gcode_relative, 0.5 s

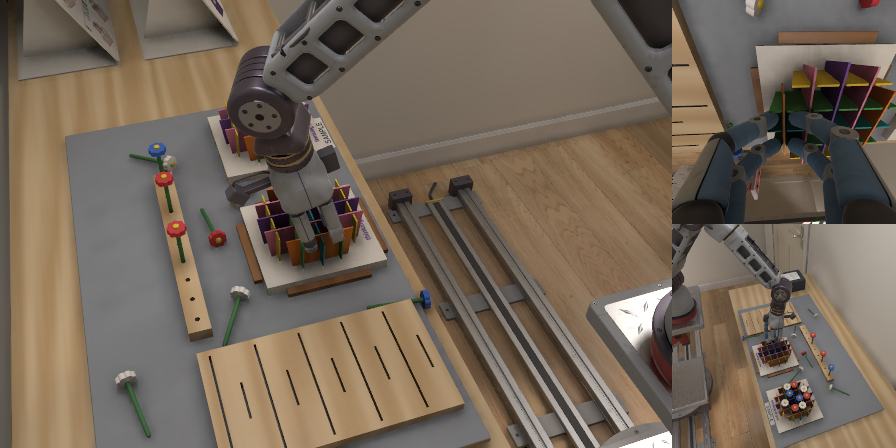R 660 -339 83, -24 -5 -97, 2 -100 5, 11, tips 18 -13 146, 18 14 146, -18 12 146, -18 -12 146. Base. Camera 862 333 777, -23 -68 -70, -95 32 0

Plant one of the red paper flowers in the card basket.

G91 G1 X6.7 Y-2.2 Z33.2 A0.3 B0.0 C0.5 S16.6
M100 (thumb) 0.0 -3.4 0.0
M100 (index) 0.0 3.9 0.0
M100 (middle) 0.0 4.3 -0.1
M100 (ring) 0.0 -4.4 -0.1
